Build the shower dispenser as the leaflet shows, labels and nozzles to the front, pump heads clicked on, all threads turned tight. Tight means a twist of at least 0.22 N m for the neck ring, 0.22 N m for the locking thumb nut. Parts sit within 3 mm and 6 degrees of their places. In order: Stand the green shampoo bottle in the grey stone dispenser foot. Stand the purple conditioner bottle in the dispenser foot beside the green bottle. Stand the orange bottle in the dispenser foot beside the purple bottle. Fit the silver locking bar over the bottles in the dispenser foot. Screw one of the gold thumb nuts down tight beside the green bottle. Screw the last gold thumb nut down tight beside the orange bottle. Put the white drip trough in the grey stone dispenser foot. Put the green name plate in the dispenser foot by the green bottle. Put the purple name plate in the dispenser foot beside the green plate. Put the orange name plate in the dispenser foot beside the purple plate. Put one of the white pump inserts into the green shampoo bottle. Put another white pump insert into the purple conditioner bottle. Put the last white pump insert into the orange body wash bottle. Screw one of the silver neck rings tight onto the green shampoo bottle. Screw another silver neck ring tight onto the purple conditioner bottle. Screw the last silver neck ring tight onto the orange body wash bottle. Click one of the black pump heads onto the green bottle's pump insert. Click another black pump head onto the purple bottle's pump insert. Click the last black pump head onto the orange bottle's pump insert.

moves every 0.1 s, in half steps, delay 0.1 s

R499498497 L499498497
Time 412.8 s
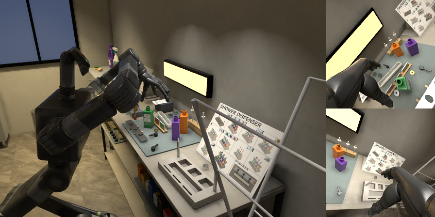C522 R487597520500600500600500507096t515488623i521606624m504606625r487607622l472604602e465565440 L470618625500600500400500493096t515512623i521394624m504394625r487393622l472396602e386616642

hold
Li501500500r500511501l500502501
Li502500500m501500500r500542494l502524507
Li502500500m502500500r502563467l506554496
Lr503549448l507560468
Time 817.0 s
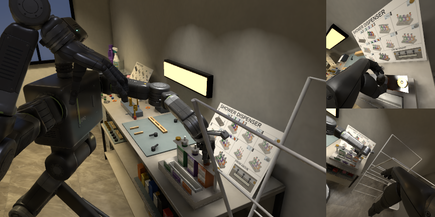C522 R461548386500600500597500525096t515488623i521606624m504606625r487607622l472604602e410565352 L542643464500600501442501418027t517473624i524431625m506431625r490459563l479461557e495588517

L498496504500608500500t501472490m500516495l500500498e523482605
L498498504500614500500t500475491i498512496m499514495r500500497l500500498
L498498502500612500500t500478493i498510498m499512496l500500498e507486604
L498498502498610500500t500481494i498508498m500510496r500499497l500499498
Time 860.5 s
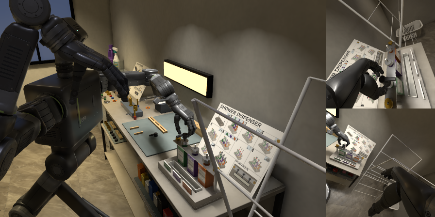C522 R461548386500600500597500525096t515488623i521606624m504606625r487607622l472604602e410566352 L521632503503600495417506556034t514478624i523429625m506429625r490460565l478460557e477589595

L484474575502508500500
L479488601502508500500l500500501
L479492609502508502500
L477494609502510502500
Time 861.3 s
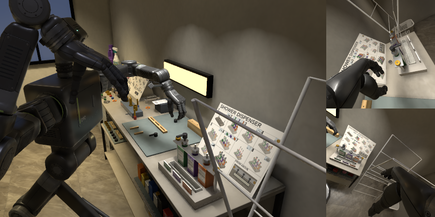C522 R461548386500600500597500525096t515488623i521606624m504606625r487607622l472604602e410566352 L511629544502600497426503567034t514478624i523429625m506429625r490460566l479461560e439580619

L456534592502510500500
L450542588502510502500e411480512
L448548584502510502500
L446552578502510502500
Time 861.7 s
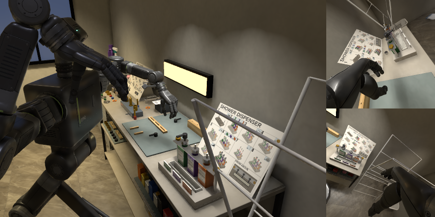C522 R461547387500600500597500525096t515488623i521606624m504606625r487607622l472604602e410565352 L500638563501600498430502572034t514478624i523429625m506429625r490460566l479461560e420575622

L445556573504508502500
L445560573502508502500
L447564570502508500500
L453574560502508500500
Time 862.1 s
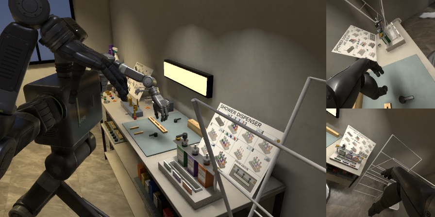C522 R461548387500600500597500525096t515488623i521606624m504606625r487607622l472604602e410566352 L488651579501600499434501576034t514478624i523429625m506429625r490460566l479461560e407572622

L466584544
L481582527502504502500
L491570514
L498544504
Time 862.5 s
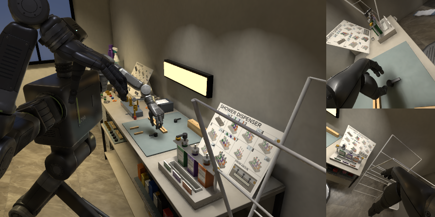C522 R461547387500600500597500525096t515488623i521606624m504606625r487607622l472604602e410566352 L483668586500600500437500578034t514478624i523429625m506429625r490460566l479461560e409575622

L500518500
hold
L502498498
hold
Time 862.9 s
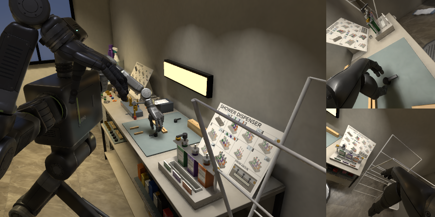C522 R461547387500600500597500525096t515488623i521606624m504606625r487607622l472604602e410566352 L483670586500600500437500577034t514478624i523429625m506429625r490460566l479461560e410576622

L502508498
L502524498
L502534498
L502536500
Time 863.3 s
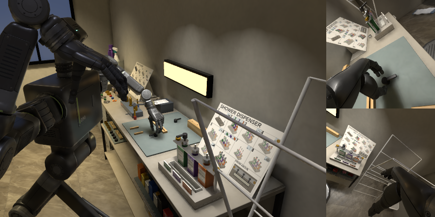C522 R461547387500600500597500525096t515488623i521606624m504606625r487607622l472604602e410566352 L483675586500600500437500578034t514478624i523429625m506429625r490460566l479461560e413577622

L500526500
L500512498
L500502498
hold
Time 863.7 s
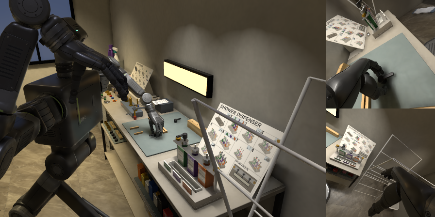C522 R461547387500600500597500525096t515488623i521606624m504606625r487607622l472604602e410566352 L483678586500600500437500578034t514478624i523429625m506429625r490460566l479461560e415578622

Lt501495500i500504500m500505500
Lt501490500i500510500
Lm500505500
Lt500497500i500504500m500505500
Lt500501500i500499500m501500500
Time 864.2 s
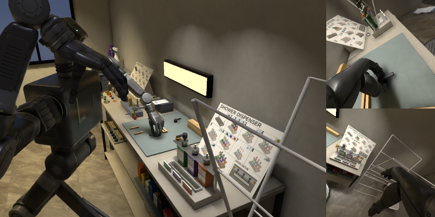C522 R461548387500600500597500525096t515488623i521606624m504606625r487607622l472604602e410566352 L483678586500600500437500578020t515470624i524437625m506434625r490460566l479461560e415578622

Lt501491497i499504499m500504498r500500499l500499499
Lt502482494i499508497m500507496r500500497l500500497
Lt501485496i499508498l501500497
L502494500t501484495i499509497m500508497r500500497l501500497
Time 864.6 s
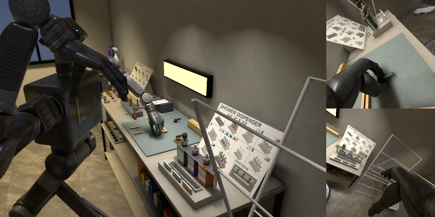C522 R461548387500600500597500525096t515488623i521606624m504606625r487607622l472604602e410566352 L483678586500600500437500578017t516468623i523437625m506436624r490460564l479461558e415578622

L502486500t501481493i499510496m500510496r500500497l501499497
L502482498r500500497
L500480498t502480493i498511497m499511496r500500497l500500498
L500480498r500499497l500500498e482502499
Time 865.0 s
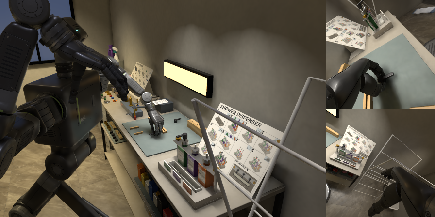C522 R461547387500600500597500525096t515488623i521606624m504606625r487607622l472604602e410566352 L483676586500600500437500578016t516468623i524438624m507436624r490460560l479460554e413577622

L502478500e482500499
L502482498
Lm500510496r499499498l500499499
hold
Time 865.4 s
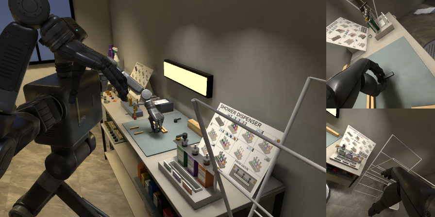C522 R461547387500600500597500525096t515488623i521606624m504606625r487607622l472604602e410565352 L483672586500600500437500578016t516468623i523438625m506437625r490459558l479460553e411577622

L502500500
Lr500499499l500499499
L504486492
L511464480
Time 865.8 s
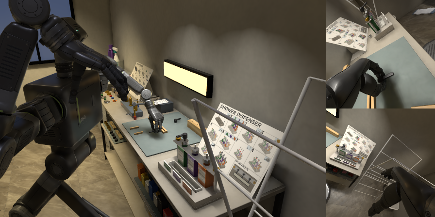C522 R461548387500600500597500525096t515488623i521606624m504606625r487607622l472604602e410565352 L483671586500600500437500578016t516468623i523438625m506436625r490458556l478458551e411577622

L520448461
L531440435498502500500
L540438420498504502500
L542436414498504502500
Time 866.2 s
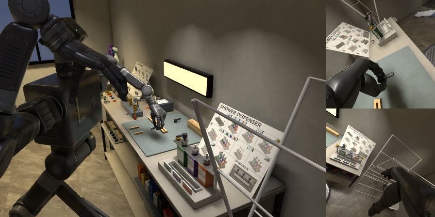C522 R461547387500600500597500525096t515488623i521606624m504606625r487607622l472604602e410565352 L488659574500600499438500578016t516468623i523438625m506436625r490458556l478458551e414574622

L542436414
L542436414498502500500
L542440416498502502500
L542442414498502502500
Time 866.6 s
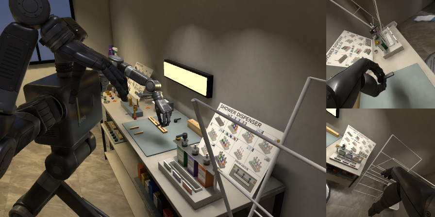C522 R461548387500600500597500525096t515488623i521606624m504606625r487607622l472604602e410565352 L497646555499600498440500580016t516468623i523438625m506436625r490458556l478458551e426577622

L542444412498502500500
L542448408498504500500
L544452406
L546458406498502502500
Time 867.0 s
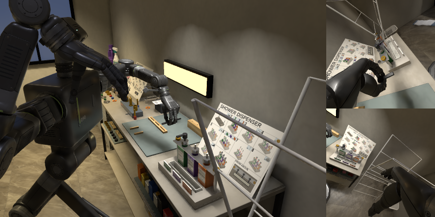C522 R461548387500600500597500525096t515488623i521606624m504606625r487607622l472604602e410565352 L506635536498600498441501581016t516468623i523438625m506436625r490458556l478458551e445582617

L547464404496502500500e600506453
L547470402496504500500t501480493m500509497r500499500e597502446
L547474402498504500500t501478492i498512496m500510496
L545480402t501480493i498511496
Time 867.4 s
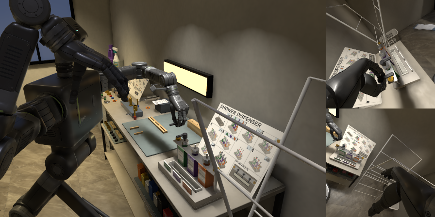C522 R461548386500600500597500525096t515488623i521606624m504606625r487607622l472604602e410565352 L516629515497600496443502582016t515468623i523438625m506436625r490457556l478458551e467583605

L547484402498502500500m499510496
L547486400498504500500t502477491i498513495m499511495
L547492402498504500500t502478492i499512496m499510496
L544500406t502475490i498513495m500512495e560500415
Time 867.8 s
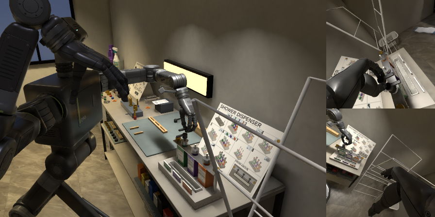C522 R461548386500600500597500525096t515488623i521606624m504606625r487607622l472604602e410565352 L526626494496600495445502584016t515468623i523439625m506436625r490457556l478458551e484585588

L534516425496502500500t503472488i498515494m500513494e541504434
L518534461t503471487m500514494
L506536490498500498500
L500520502t503474490i497514495m499513495
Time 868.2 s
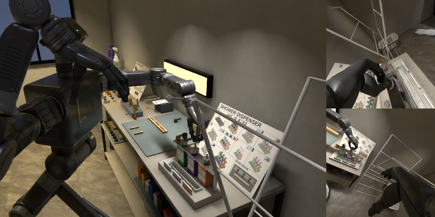C522 R461548386500600500597500525096t515488623i521606624m504606625r487607622l472604602e410565352 L531632482496600494446503584015t515467623i524439625m506436625r490457556l478458551e489587578

L498502504t502481493i498511496m499510496r500500499
hold
Lt502480493
hold
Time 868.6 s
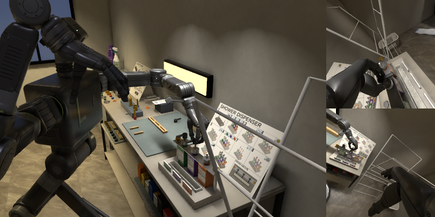C522 R461548386500600500597500525096t515488623i521606624m504606625r487607622l472604602e410565352 L531632483496600494446503584015t515468623i524439625m506436625r490457556l478458551e489587578

L498500502502496498500
L498500502504494496500
L498500502504496496500
L498502502502496498500
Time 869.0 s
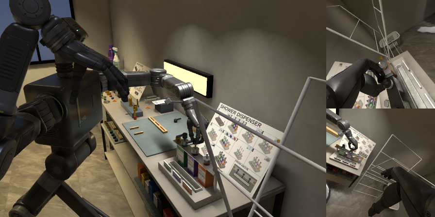C522 R461548386500600500597500525096t515488623i521606624m504606625r487607622l472604602e410565352 L531633483498600496444502583015t515468623i524439625m506436625r490457556l478458551e490587578

L498506502
L498510502
L500512502502500500500
L500510504
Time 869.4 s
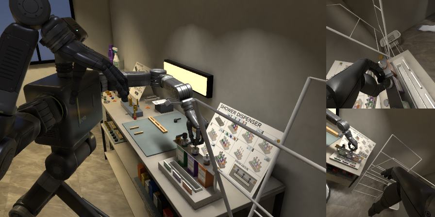C522 R461548386500600500597500525096t515488623i521606624m504606625r487607622l472604602e410565352 L531634483499600496443502582015t515468623i524439625m506437625r490457556l478458551e490587578

L498510504t503476491i497512495m500511496
L500510504500500500500t503473489i497514494m500512495
Lt504471488i497516494m500514495
hold
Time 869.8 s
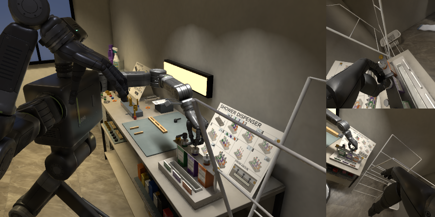C522 R461548386500600500597500525096t515488623i521606624m504606625r487607622l472604602e410565352 L531634483499600496443502582015t515468623i523439624m506437624r490457556l478458551e490587578

L500504504m500513495
L500492504
L500488504
L500488502t503474489i498514494m499512495
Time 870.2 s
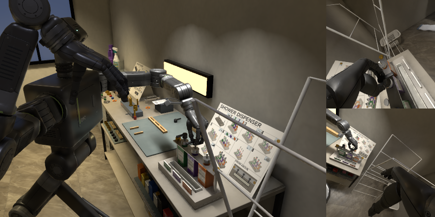C522 R461548386500600500597500525096t515488623i521606624m504606625r487607622l472604602e410566352 L531633483499600497443502582015t515468624i523439625m506437625r490457556l478458551e490587578

L498494502t502480493i498511496m500509497
hold
hold
L500502502
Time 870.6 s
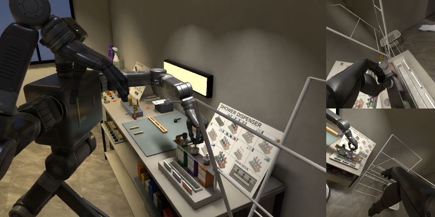C522 R461548386500600500597500525096t515488623i521606624m504606625r487607622l472604602e410565352 L531633483499600497443502582016t515468624i523439625m507436625r490457556l478458551e490586578

L500504502500502500500
L500506502
L498508502
L498508502
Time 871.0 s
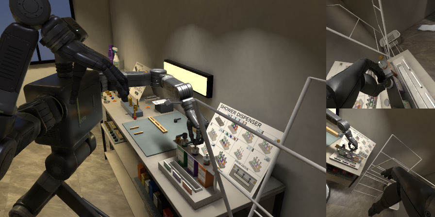C522 R461548386500600500597500525096t515488623i521606624m504606625r487607622l472604602e410565352 L531634483499600497443502582016t515468624i523439625m507436625r490457556l478458551e490587578

L498508502
Lt503476491i498513495m499511495
Lt503473489i498515494m499513494
Lt504470487i498516494m499514494
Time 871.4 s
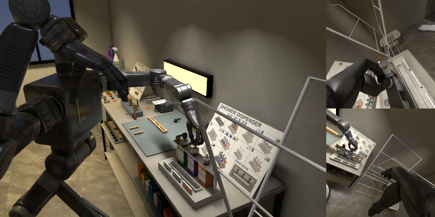C522 R461548386500600500597500525096t515488623i521606624m504606625r487607622l472604602e410565352 L531635483499600497443502582015t515468624i523439625m506437625r490457556l478458551e490588578

L500502502t503473489i498514494m500512495
Lt502480493i498511496m500509497
L498504502
L500510502
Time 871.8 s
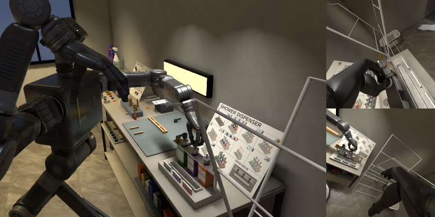C522 R461548386500600500597500525096t515488623i521606624m504606625r487607622l472604602e410565352 L531636483499600497443502582015t515468624i524439624m507436625r490457556l478458551e490588578

L500516502500500502500t503478492m499510496
L498522502t503475490i497513495m499512495
L498528502500498502500t504472488i497515494m499513494
L498532504t504470487
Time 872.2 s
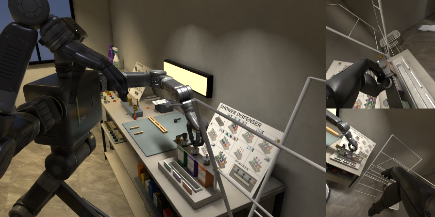C522 R461548386500600500597500525096t515488623i521606624m504606625r487607622l472604602e410565352 L531636483499600496443503582015t515468623i523440624m506437624r490457556l478458551e489589578

Li498514495m500514494
L500530504
hold
L500528502
L500514502
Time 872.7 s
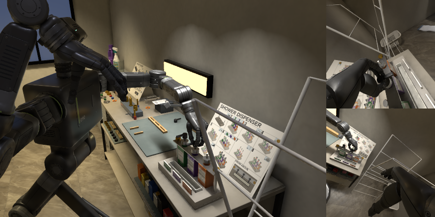C522 R460548386500600500597500525096t515488623i521606624m504606625r487607622l472604602e410566352 L531636483499600495443504582015t515468623i524440624m506437624r490457556l478458551e489589578

L500500502
L500494502
L498488502
L498488502t503473489i498512495m499513494
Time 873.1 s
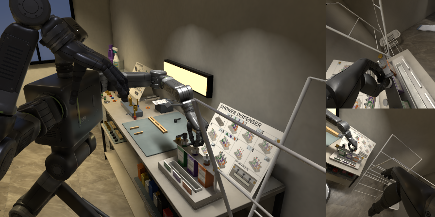C522 R462548386500600500597500525096t515488623i521606624m504606625r487607622l472604602e410566352 L531636483498600497443501582015t515468623i524439625m506436625r490457556l478458551e490588578

Lt503478492i498510497m499511496
Lt502480493m500510496
hold
hold
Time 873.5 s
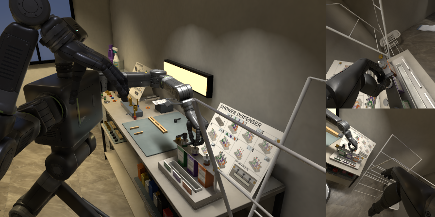C522 R461548386500600500597500525096t515488623i521606624m504606625r487607622l472604602e410565352 L531635483498600496443502582016t515468623i524439625m506436625r490457556l478458551e490588578

L500488502
L498480502
L498484502e502486498
hold
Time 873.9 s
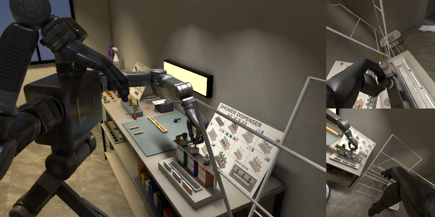C522 R461548386500600500597500525096t515488623i521606624m504606625r487607622l472604602e410565352 L531632483498600496443502582016t515468623i524439625m507436625r490457556l478458551e490586578

hold
hold
hold
L500502504498500500500
L500506504
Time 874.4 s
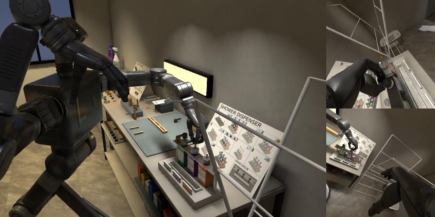C522 R461548386500600500597500525096t515488623i521606624m504606625r487607622l472604602e410565352 L531632483498600496443502582016t515468623i524439625m507436625r490457556l478458551e490586578

L498508502498498500500
L498510502
L498510502
L498510502
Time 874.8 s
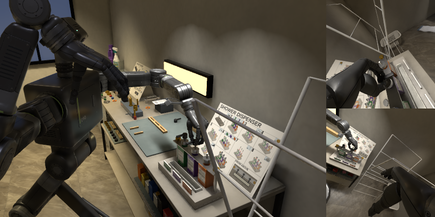C522 R461548386500600500597500525096t515488623i521606624m504606625r487607622l472604602e410565352 L531635483498600495442503581016t515468623i524439625m507436625r490457556l478458551e489588578

hold
hold
hold
L500506502
L500512502
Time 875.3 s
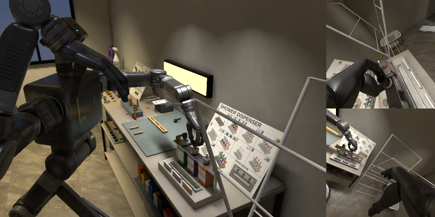C522 R461548386500600500597500525096t515488623i521606624m504606625r487607622l472604602e410565352 L531636483498600495442503581016t515468623i524439625m507436625r490457556l478458551e489588578

L498518502t502478492m499511495
L498524502t503474490i498512495m499512494
L498530502t503471488i497513495m499514494
L500534502t503470487i497514495
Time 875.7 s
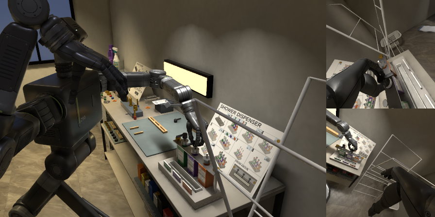C522 R461548386500600500597500525096t515488623i521606624m504606625r487607622l472604602e410565352 L531636483499600494442504581015t515468623i524440624m506437624r490457556l478458551e489589578

L500532504504500502500t504470487
L500532504
hold
L500530504
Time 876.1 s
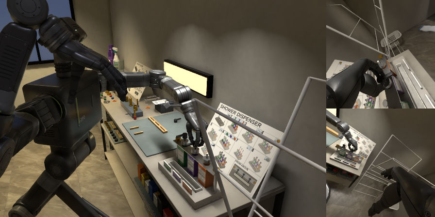C522 R460548386500600500597500525096t515488623i521606624m504606625r487607622l472604602e410565352 L531637483500600495442504581014t514468623i523440624m506437624r490457556l478458551e489589578

L500516504
L500500504
L500492502
L500488502
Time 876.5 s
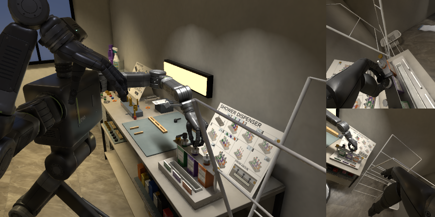C522 R461548386500600500597500525096t515488623i521606624m504606625r487607622l472604602e410566352 L531636483498600496442502581015t514467623i523439625m506436625r490457556l478458551e489588578

L498488502t503475490i498512496m500513495
L498488502t503474489i498513495m500513494
Lt504471487i498515494m500515493
hold
Lt503477491i498511496m500512495
Lt500492498i499503499m500504499
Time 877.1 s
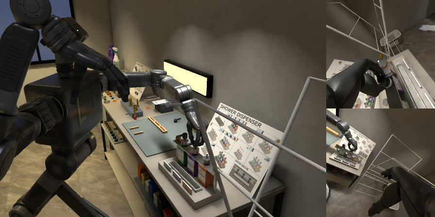C522 R462548386500600500597500525096t515488623i521606624m504606625r487607622l472604602e410565352 L531636483498600496442502581015t515468623i524439625m506436625r490457556l478458551e489588578

Lt500501500i499499500m500499500
Lt500501500i499499500m500499500
Lt500501500i500498500m500498500
Lt500501500i500498500m500498500
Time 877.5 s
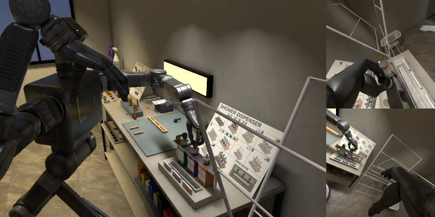C522 R461548386500600500597500525096t515488623i521606624m504606625r487607622l472604602e410565352 L531634483499600496442503581020t515470624i524437625m506434626r490457556l478458551e489588578

Lt500506500i500494500m500495500r500501501l500501501
Lt500507500i500493500m500494500r500501502
Lm500497500r500501505l501502505
Li500497500r500501504l501501504
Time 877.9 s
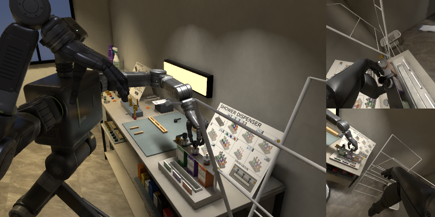C522 R461548386500600500597500525096t515488623i521606624m504606625r487607622l472604602e410565352 L531634483498600496442502581033t515477624i524430625m506428626r490458558l478460553e489588578

L498496502r500501507l501502504
L498472504500498500500l500501504
L498450510500496500500r500501504l500500504
L497452532500484500500r500500502l500500502e489472526
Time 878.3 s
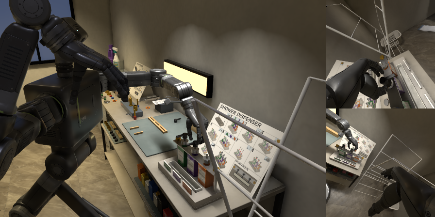C522 R461548386500600500597500525096t515488623i521606624m504606625r487607622l472604602e410565352 L531629483498600496441502581034t515477624i524429625m506429625r490460565l479461559e489586578

L493466556500472500500l500500501e478476541
L491490572500466502500e470490551
L490510576500464502500e466500550
L492522576502464502500
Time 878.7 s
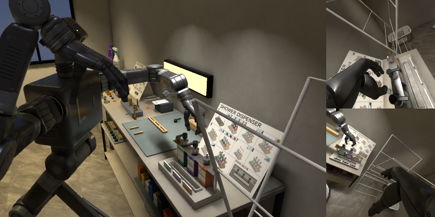C522 R461548386500600500597500525096t515488623i521606624m504606625r487607622l472604602e410566352 L530627497499600496424502565034t515477624i524429625m506429625r490460566l478461560e483583588

L492522576502462502500
L491522574502462502500
L491520574502464502500
L493520574502464500500
